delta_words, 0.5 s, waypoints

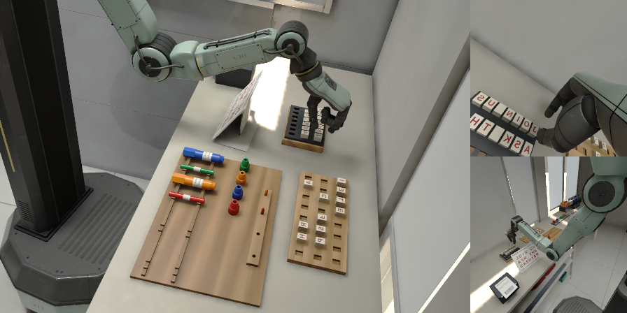R 315 721 951, 2 100 0, 97 -2 -25, 12, tips 19 34 149, 21 78 150, 9 53 84, -13 48 78. Base. Camera 805, 8 67 74, 99 -11 0

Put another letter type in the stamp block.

R right 30 down 12 near 172 ccw 1 tipleft 1 close 3t500501500i500498500m499500505r500500503 B500500500
